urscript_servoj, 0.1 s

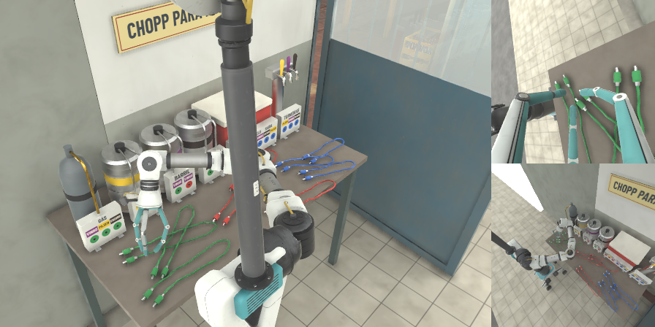R joints 87 35 -79 89 -68 89 -77, 478 11 919, -34 39 -86, 57 -64 -52, 33, tips 0 -23 200, 20 11 199, -20 11 199. Torso joints 270. Base. Camera -385 424 1973, 56 -56 -61, -70 -71 1
servoj([1.5116, 0.6070, -1.3771, 1.5552, -1.1849, 1.5451, -1.3469])
rq_move(206)
set_thumb([0.000, -0.023, 0.200])
set_index([0.020, 0.011, 0.199])
set_middle([-0.020, 0.011, 0.199])
set_torso([0.270])
set_base([0.000, 0.000, 0.0000])

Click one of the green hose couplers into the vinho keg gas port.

servoj([1.4600, 0.6884, -1.3809, 1.6201, -1.2147, 1.4904, -1.3281])
set_index([0.021, 0.011, 0.200])
set_middle([-0.021, 0.011, 0.200])
set_base([0.000, 0.000, -0.0002])
